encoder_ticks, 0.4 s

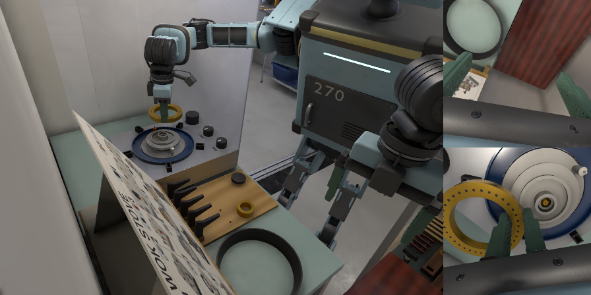R joints 77 73 -55 109 82 -96 76, 429 -424 969, 0 0 -100, 68 73 0, 17. L joints 124 36 -92 91 102 -96 55, 520 192 1098, 0 0 -100, 0 100 0, 110. Torso joints 461. Base. Camera 912 192 1426, -64 -50 -59, -66 75 8
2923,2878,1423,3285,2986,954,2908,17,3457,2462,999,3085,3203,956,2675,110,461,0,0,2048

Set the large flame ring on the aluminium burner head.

2985,2707,1410,3182,2932,886,2950,0,3458,2463,1000,3087,3204,955,2677,110,461,0,0,2048
